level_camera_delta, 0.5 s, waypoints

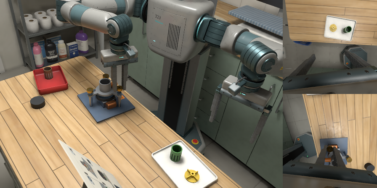R -52 652 869, 0 100 1, -93 0 -37, 26. L 324 609 623, 0 100 0, -78 0 63, 128. Camera 777, 3 62 79, 100 -5 0

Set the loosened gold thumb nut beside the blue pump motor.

R502582425500615501474 L500501499500500500500
